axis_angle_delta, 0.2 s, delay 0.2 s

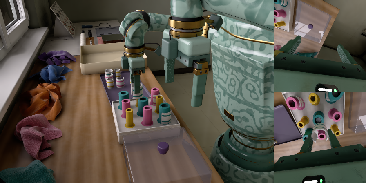R 529 -87 165, 0 0 -100, 12 99 0, 44. L 528 229 309, 0 0 -100, 0 100 0, 110. Base. Camera 774 638 552, -29 -83 -47, -94 34 -2

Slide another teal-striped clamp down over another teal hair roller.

right position: -2.3 0.3 -0.6; gripper: 4.0
left position: 0.0 0.0 0.0
base: 0.0 0.0 0.0
